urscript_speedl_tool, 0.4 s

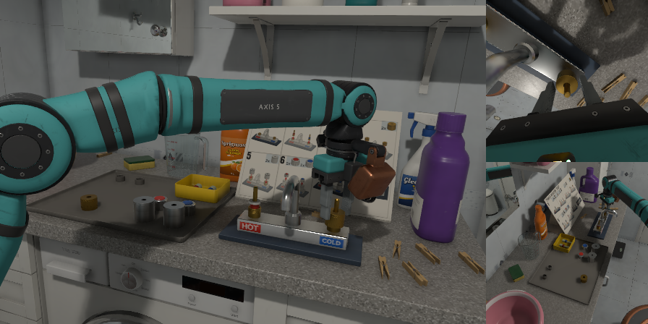R 207 294 727, 0 100 0, 87 0 49, 47. Camera 381, 1 26 97, 100 -4 0

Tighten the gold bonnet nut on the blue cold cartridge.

speedl(in_tool([-0.001, -0.001, 0.000, 0.00, 0.00, 0.00]), a=5)
rq_move(187)
